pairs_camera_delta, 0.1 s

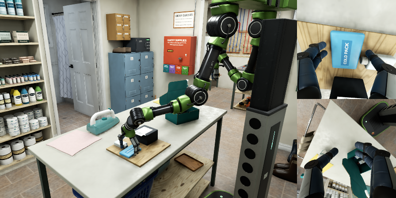R 567 -178 1755, 0 96 29, 5 29 -95, 40, tips 0 -29 146, 12 28 146, -12 28 146. L -115 294 1185, 0 96 29, -80 -17 57, 95, tips 0 57 145, 12 -56 147, -12 -55 147. Base. Camera 671, 0 -96 -29

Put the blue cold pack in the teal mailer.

R: position x=+0 y=+0 z=+0 grip=+1 thumb thumb_x=+0 thumb_y=+0 thumb_z=+0 index index_x=+0 index_y=+0 index_z=+0 middle middle_x=+0 middle_y=+0 middle_z=+0 | L: position x=+0 y=+10 z=+2 rotation rx=-0.1 ry=+0.0 rz=+0.1 grip=+1 thumb thumb_x=+0 thumb_y=+0 thumb_z=+0 index index_x=+0 index_y=+0 index_z=+0 middle middle_x=+0 middle_y=+0 middle_z=+0 | base forward=+0 left=+0 turn_left=+0.0
